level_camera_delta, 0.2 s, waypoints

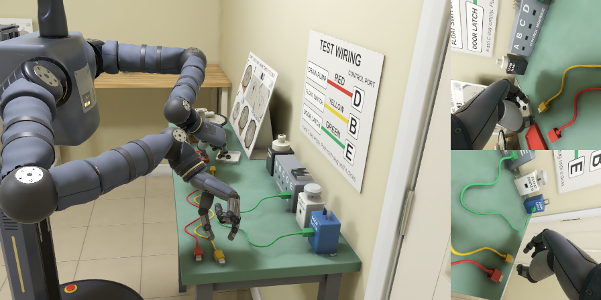R 7 506 755, 4 84 -54, 100 0 8, 15, tips 15 26 124, 15 68 125, 6 43 74, -10 40 66, -21 39 60. L -22 507 1184, -3 84 54, -100 0 -6, 15, tips 16 -26 124, 15 -68 125, 7 -43 74, -10 -40 66, -22 -39 60. Camera 566, 1 38 92, 100 -3 0

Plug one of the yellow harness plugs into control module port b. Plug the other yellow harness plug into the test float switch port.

R499507500500491500500t501500500i500500500m500500500r500500500l500500500 L501507499500502500499t500500500i500500500m500500500r500500499l500500500
